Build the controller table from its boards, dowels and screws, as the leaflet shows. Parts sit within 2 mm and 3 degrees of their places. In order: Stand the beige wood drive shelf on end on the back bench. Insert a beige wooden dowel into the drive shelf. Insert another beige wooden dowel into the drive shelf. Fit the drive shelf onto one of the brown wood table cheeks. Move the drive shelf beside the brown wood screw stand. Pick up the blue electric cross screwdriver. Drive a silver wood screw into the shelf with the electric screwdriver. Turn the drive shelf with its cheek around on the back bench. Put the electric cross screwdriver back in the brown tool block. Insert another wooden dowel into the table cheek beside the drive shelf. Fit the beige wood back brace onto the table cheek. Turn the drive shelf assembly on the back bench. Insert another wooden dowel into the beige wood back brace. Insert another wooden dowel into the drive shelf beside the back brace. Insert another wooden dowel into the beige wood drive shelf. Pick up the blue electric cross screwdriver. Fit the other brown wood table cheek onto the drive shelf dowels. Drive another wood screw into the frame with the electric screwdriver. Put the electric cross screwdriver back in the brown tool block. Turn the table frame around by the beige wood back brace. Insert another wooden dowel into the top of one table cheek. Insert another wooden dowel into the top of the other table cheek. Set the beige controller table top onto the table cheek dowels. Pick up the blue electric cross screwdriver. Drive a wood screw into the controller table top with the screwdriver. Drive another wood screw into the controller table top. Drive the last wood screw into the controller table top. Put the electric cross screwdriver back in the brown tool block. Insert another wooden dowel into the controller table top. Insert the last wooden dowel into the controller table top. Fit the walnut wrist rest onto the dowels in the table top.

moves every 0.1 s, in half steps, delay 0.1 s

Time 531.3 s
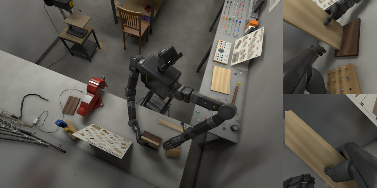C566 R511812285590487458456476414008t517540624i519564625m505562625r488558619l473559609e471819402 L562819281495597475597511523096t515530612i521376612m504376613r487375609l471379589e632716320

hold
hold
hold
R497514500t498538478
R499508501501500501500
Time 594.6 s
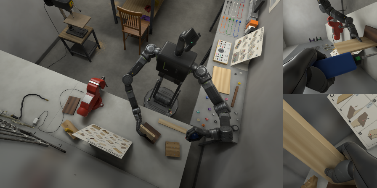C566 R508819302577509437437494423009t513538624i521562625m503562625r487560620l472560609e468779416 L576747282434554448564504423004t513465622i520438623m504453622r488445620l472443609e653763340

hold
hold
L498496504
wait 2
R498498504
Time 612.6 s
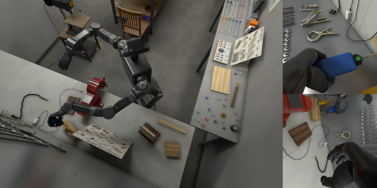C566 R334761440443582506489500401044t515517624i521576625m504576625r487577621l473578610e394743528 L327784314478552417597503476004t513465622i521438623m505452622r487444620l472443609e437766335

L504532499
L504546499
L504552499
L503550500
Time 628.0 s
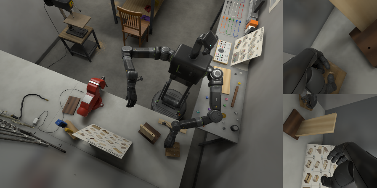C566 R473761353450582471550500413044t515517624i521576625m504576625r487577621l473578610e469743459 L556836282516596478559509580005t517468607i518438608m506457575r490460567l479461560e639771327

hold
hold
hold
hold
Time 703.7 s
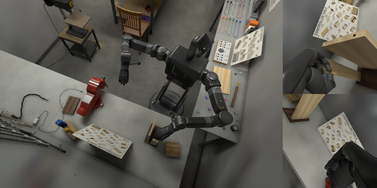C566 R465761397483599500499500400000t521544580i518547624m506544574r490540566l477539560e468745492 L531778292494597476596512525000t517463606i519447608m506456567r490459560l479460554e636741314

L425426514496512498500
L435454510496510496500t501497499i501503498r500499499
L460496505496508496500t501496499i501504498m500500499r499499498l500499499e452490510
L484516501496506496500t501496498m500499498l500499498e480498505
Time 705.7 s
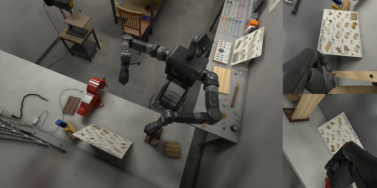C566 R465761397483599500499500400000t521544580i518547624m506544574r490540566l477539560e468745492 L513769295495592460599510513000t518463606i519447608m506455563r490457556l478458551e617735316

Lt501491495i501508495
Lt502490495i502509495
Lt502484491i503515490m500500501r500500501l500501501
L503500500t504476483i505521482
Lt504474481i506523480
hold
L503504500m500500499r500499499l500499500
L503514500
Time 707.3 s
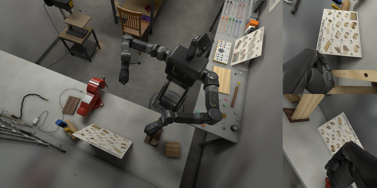C566 R465761398483599500499500400000t521544580i518547624m506544574r490540566l477539560e468745492 L514772295494591460598512513000t517462606i519446609m506455563r490457556l478458551e618737316

L500498500t502487492i503514491
Lt500500499i500501500
Lt500501500i500499500
Lt500502500i500498500
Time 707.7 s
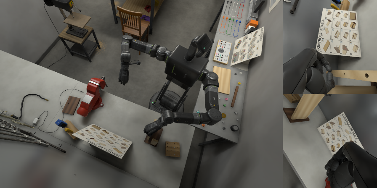C566 R465761397483599500499500400000t521544580i518547624m506544574r490540566l477539560e468745492 L513772295496592460599510513000t517462606i519447609m506455563r490457556l478458551e617737316

Lt500502500i500497500
Lt500503500i499496500
Lt500505500i499494499m500501504r500502503l501502502
Lt501505501m500502507r500501503l500501503
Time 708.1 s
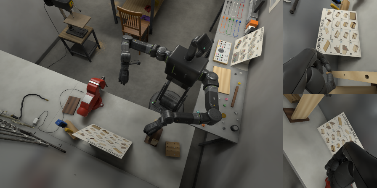C566 R465761397483599500499500400000t521544580i518547624m506544574r490540566l477539560e468745492 L513772295496592460599510513001t517465606i519444609m506455563r490457556l478458551e617737316

Lt501501501m500502507r500502506l501502505
Lm500500506r500501504l500501503
L506494500m500499504
L507486499t500499500i500501500m500500502r500500502l500500502
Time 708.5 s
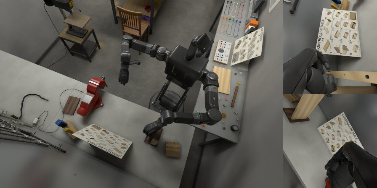C566 R465761397483599500499500400000t521544580i518547624m506544574r490540566l477539560e468745492 L513772295496592460599510513005t517468606i518439608m506457571r490459562l478460556e617737316

L507480496t500499500m500500502
L507478496r500500502e504486502
L506484497m500499501r500500502l501500502e501490501
Le501492501
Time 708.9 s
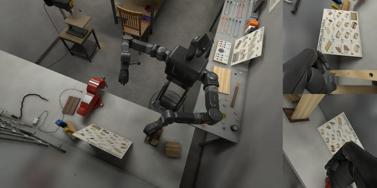C566 R465761397483599500499500400000t521544580i518547624m506544574r490540566l477539560e468745492 L514769295496592460599510513004t517467607i518439608m506457574r490459564l478460558e618735316

hold
Lr500501501
Lt500496500i501505500
hold
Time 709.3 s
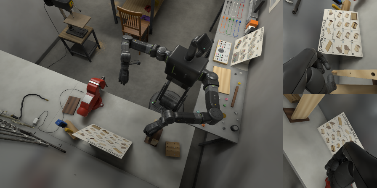C566 R465761397483599500499500400000t521544580i518547624m506544574r490540566l477539560e468745492 L514768294496592460599510513004t517467607i518439608m506456574r490459566l479461559e618734316

Lt500496500i500505500
Li500505500
Lt500498500i500505500
hold
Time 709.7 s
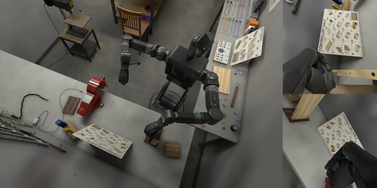C566 R465761397483599500499500400000t521544580i518547624m506544574r490540566l477539560e468745492 L514768294496592460599510513000t517463607i519445608m506456574r490460566l479461559e618734316

Lt500496500i500501500
Lt500496499i500500499
Lt500500499i500502499
Lt500497497i501506497m500500499r500500499l500500499
L504504499t501496497i502507496m500500498r500499498l500500498
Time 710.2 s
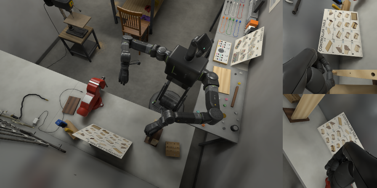C566 R465761397483599500499500400000t521544580i518547624m506544574r490540566l477539560e468745492 L514768294496592460599510513000t517460606i519447609m506456574r490460566l479461559e618734316

L506514500t501495497m500500497r500500497
L507522502i501507496r500500498l500500498
L508532500t500498500i499505498
L510540496
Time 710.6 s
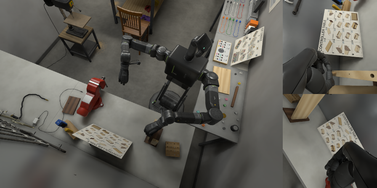C566 R465761397483599500499500400000t521544580i518547624m506544574r490540566l477539560e468745492 L514769295494591460599512513000t517459604i520448607m507456571r490460563l479460557e618735316

L510548493
L510554493
L510558493
L510558490
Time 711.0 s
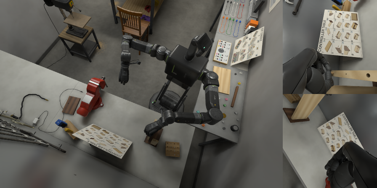C566 R465761398483599500499500400000t521544580i518547624m506544574r490540566l477539560e468745492 L514771295493591459598513512000t515458603i519446607m507456571r490460563l478460557e619736316

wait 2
Lt504500504i502510496
hold
L507546490
L506534492t504498504i502511495m500500499r500499499
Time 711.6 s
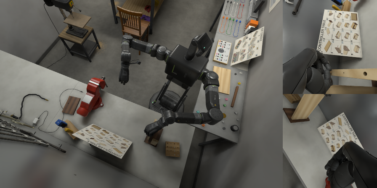C566 R466761398483599500499500400000t521544580i518547624m506544574r490540566l477539560e468745491 L514772295493591460598513512000t515456600i519445608m507456571r490460563l478460557e619737316

L504522493
L504510496t502497503i499512494m500500499r500499499l500500499
L503502497t502497501
L503500494t502501503i496506496m500500501l501500500
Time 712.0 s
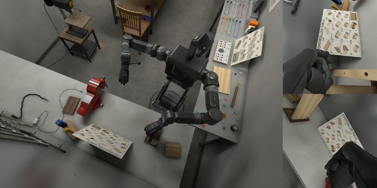C566 R465761397483599500499500400000t521544580i518547624m506544574r490540566l477539560e468745491 L514772295495592461599511513000t515455602i523447609m507456570r490459562l478460556e619737316

Lt503507503i498499497m500500503r500500502l501500502
L506500497t503510504i498493499m500500504r500502503l500501504
Lt502510504i498492500r500501503l500501502
Li498492501m500500502l500500502
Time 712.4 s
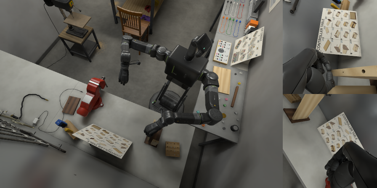C566 R465761397483599500499500400000t521544580i518547624m506544574r490540566l477539560e468745491 L514772294496592460599510513000t518463605i519444607m507456573r491460564l479461559e618737316

Li498495501r500500501
Li499499500
L503496503i500501500
L501486501507502502500
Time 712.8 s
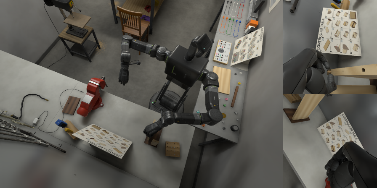C566 R465761397483599500499500400000t521544580i518547624m506544574r490540566l477539560e468745492 L514772294496592460599510513005t517467607i518438608m507456574r491460566l479461560e618737316

L500474500516502502500
L500470500520502501500
L499472501517502500500
hold
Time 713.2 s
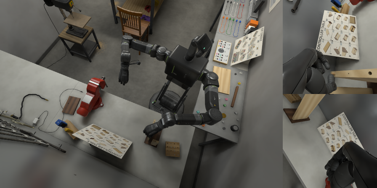C566 R465761397483599500499500400000t521544580i518547624m506544574r490540566l477539560e468745492 L513768295495595470599509513005t517468607i518439608m507456574r491460566l479461560e617736316

L503492500503500500500
hold
hold
hold
L504506496
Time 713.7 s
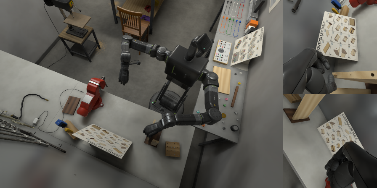C566 R465761397483599500499500400000t521544580i518547624m506544574r490540566l477539560e468745492 L513766295495596473599509513005t517468607i518439608m507456574r491460566l479461560e617735316

L506512492e501502499
L506516489e501504499
L506512489e501506499
Le503502500
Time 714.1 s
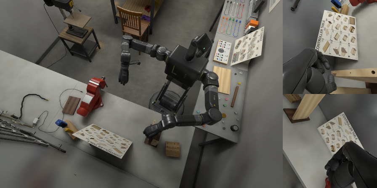C566 R465761397483599500499500400000t521544580i518547624m506544574r490540566l477539560e468745492 L514769293495596473599509513005t517468607i518439608m507456574r491460566l479461560e617736316

hold
hold
Lt500497500i500503500
Lt500495500i501505500
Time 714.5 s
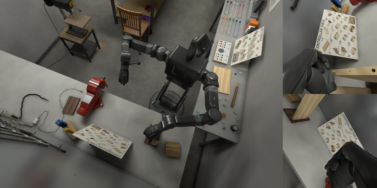C566 R465761397483599500499500400000t521544580i518547624m506544574r490540566l477539560e468745492 L514770292495596473599509513005t517468607i518439608m507456574r491460566l479461560e617736316

Li501505500
Li501505500
Li500505500
Lt500499500i500505500
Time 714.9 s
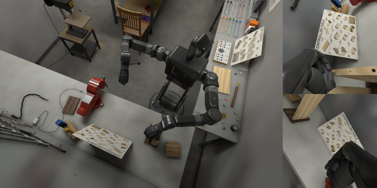C566 R465761397483599500499500400000t521544580i518547624m506544574r490540566l477539560e468745491 L514770292495596473599509513000t517463607i519445608m507456574r491460566l479461560e617736316

Lt500498500
Lt500496499
Lt500495499
Lt501497498i501503498l500500499
L504500502t501495497i501506496m500500497r500500497l501500497
L504508502t501499499i501503498
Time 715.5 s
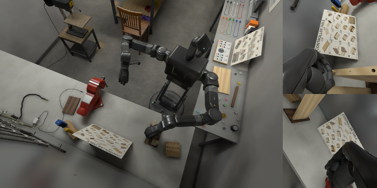C566 R465761397483599500499500400000t521544580i518547624m506544574r490540566l477539560e468745491 L514770293495596473599509513000t517460607i519448609m507456574r491460566l479461560e617736316

L504516499m500500497r500500497l501500497
L504522499t500498499m500500497r499499498l500500498
L506530497t500498499m500500497l500499498
L507538496r500499498
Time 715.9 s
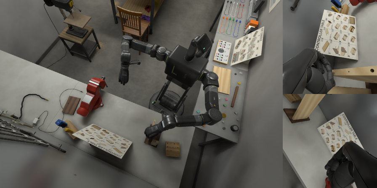C566 R465761397483599500499500400000t521544580i518547624m506544574r490540566l477539560e468745491 L514770293494596472599510513000t518460606i520449606m507456570r490460562l479461556e618737316

L507546496t500497499i500504500r500499500
L507552493t500496499m500500501r500500501l500500501
L507556493m500500502
L509554492i500505502
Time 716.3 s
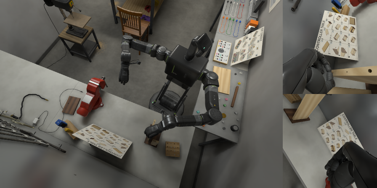C566 R465761398483599500499500400000t521544580i518547624m506544574r490540566l477539560e468745491 L514772293492596472599512512000t517461606i520449603m507456569r490459561l479460555e618738316

Lt501494498
L509550489t501493498i500506502
Lt502492497
Lm500500499
L507542490t502491496i501507501
L507528490r500500499
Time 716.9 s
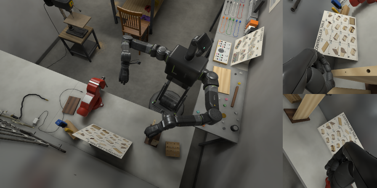C566 R466761398483599500499500400000t521544580i518547624m506544574r490540566l477539560e468745491 L514772294492596472599512512000t517461606i520449603m507457570r490459562l479460556e618739316

L506516492t502490495i501508500l500500499
L504504493t502489495
L504496493t501491495i501506499
L506488492t501497498i500499501m499500502r500500502l501500502
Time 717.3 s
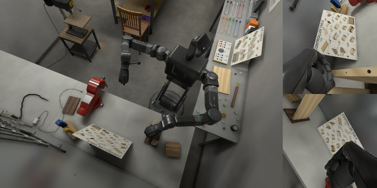C566 R465761397483599500499500400000t521544580i518547624m506544574r490540566l477539560e468745491 L514771294494596473599510512000t517461606i520451605m507457569r490459561l478460555e618738316

L504482493t500505501i499491502l501501503
L501476499t500508502i498489502m500499503r500500502
L501480504m500500502r500500502l500500502
Lt500504500m500500502r500500502l500500502
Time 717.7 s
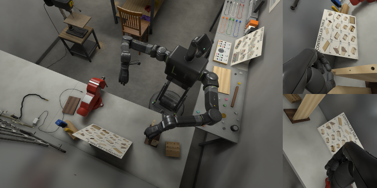C566 R465761397483599500499500400000t521544580i518547624m506544574r490540566l477539560e468745491 L514769292495596473599509513000t518464606i519443608m506456571r490459563l479461558e617736316

L504496502m500500502r500500502
hold
Lm500500501
L503496500
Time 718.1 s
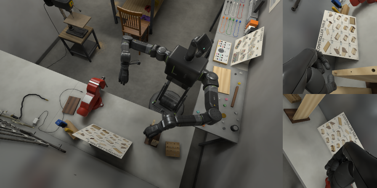C566 R465761397483599500499500400000t521544580i518547624m506544574r490540566l477539560e468745491 L514767293495596473599509513005t518467606i518439608m506456574r490460566l479461560e617736316

L504478502
L508460500501498501500i500499500
L531456492503490503500e524476499
L558464483503484506500e551480493
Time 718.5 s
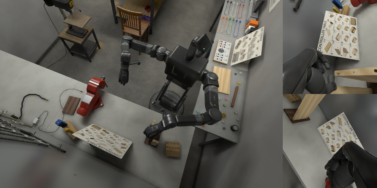C566 R465761397483599500499500400000t521544580i518547624m506544574r490540566l477539560e468745491 L514764293495596473599509513005t518467606i518439608m506456574r490460566l479461560e617734317

L581496472503482506500e574500488
L590532467503484503500e582522488
L589560463503488500500e579532491
L582568464501490501500
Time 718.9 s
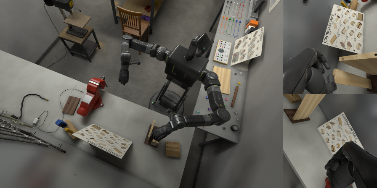C566 R465761397483599500499500400000t521544580i518547624m506544574r490540566l477539560e468745492 L528763288495596474596512525005t518467606i518438608m506456574r490460566l479461560e631734315

L577572465500492500500
L574574468500492500500
L572578468501492499500
L569578468501494499500
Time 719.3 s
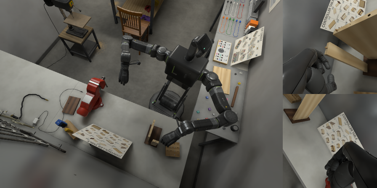C566 R465761397483599500499500400000t521544580i518547624m506544574r490540566l477539560e468745492 L545778280496597474594512531005t518467606i518438608m506456574r490460566l479461560e646742314

L567580469499494499500e551528510
L564584469499494499500e546524511
L562586472500494500500
L560590470500494497500
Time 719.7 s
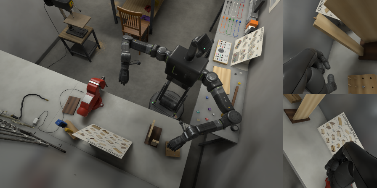C566 R465761397483599500499500400000t521544580i518547624m506544574r490540566l477539560e468745492 L559795274498597474593511536005t518467606i518438608m506456574r490460566l479461560e657748317

L556592475500494497500
L552594476499494499500
L546590479499494499500
L539586483497494497500
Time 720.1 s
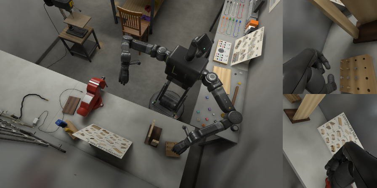C566 R465761397483599500499500400000t521544580i518547624m506544574r490540566l477539560e468745491 L570815268500597474591510540005t518467606i518438608m506456574r490460566l479461560e663756319

L527568488
L516544493499498499500
L509522497
hold
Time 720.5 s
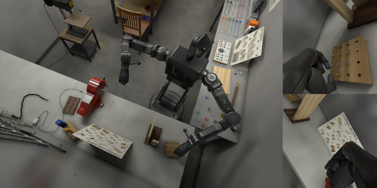C566 R465761397483599500499500400000t521544580i518547624m506544574r490540566l477539560e468745491 L577830265503596473590509542005t518467606i518438608m506456574r490460566l479461560e664761320

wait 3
L500498500
L499498501
hold
hold
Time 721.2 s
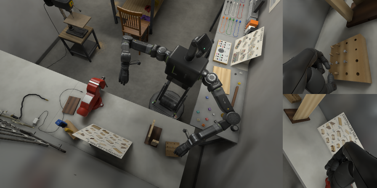C566 R465761397483599500499500400000t521544580i518547624m506544574r490540566l477539560e468745491 L577831265503596473590509542005t518467606i518438608m506456574r490460566l479461560e664761320

L500498500
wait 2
L501508499e496496498
L501518499
L500522497
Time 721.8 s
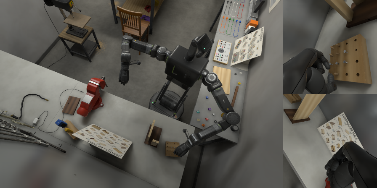C566 R465761397483599500499500400000t521544580i518547624m506544574r490540566l477539560e468745491 L577831265503596473590509542005t518467606i518438608m506456574r490460566l479461560e664761320

L500520500
L501516501499500499500
L501514501
hold
